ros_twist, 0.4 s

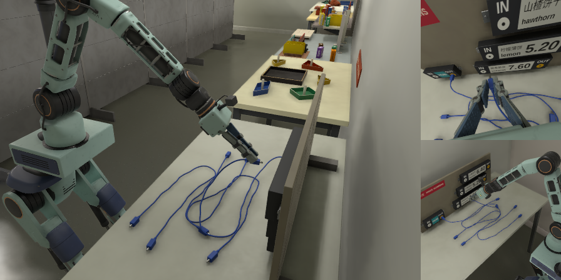R 659 88 178, 70 13 -70, 18 -98 0, 14. Base. Camera 845 -712 666, -32 82 -48, 93 38 2

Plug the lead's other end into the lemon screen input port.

twist: {linear: {x: 0.123, y: 0.014, z: 0.002}, angular: {x: 0.00, y: -0.11, z: -0.42}}
gripper: {position: 0.008}
cmd_vel: {linear: {x: 0.000, y: 0.000}, angular: {z: 0.000}}
